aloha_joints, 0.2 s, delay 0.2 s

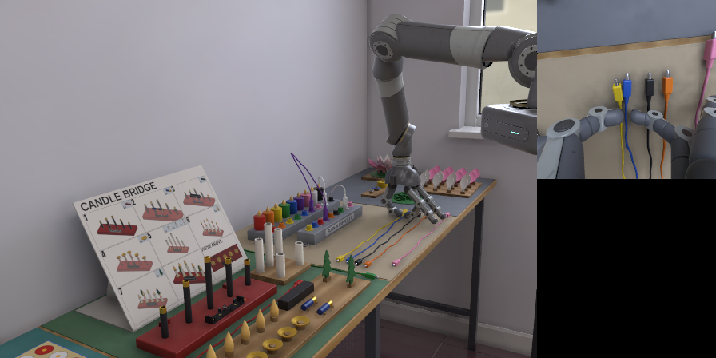R joints 46 76 -37 93 -101 -45 -60, 191 -515 7, -4 4 -100, -66 75 5, 8, tips 0 -16 158, 30 124 158, 0 15 160, -30 125 157. Torso joints 915. Base. Camera 798 1182 570, -9 -97 -23, -99 10 -4
[0.801, 1.327, -0.652, 1.630, -1.764, -0.791, -1.042, 0.05, 0.000, -0.016, 0.158, 0.030, 0.124, 0.158, 0.000, 0.015, 0.160, -0.030, 0.125, 0.157, 0.915, 0.000, 0.000, 0.000]

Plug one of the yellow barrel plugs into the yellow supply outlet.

[0.804, 1.331, -0.650, 1.627, -1.762, -0.788, -1.044, 0.00, 0.000, -0.012, 0.158, 0.030, 0.125, 0.157, 0.000, 0.006, 0.159, -0.030, 0.125, 0.156, 0.915, 0.000, 0.000, 0.000]
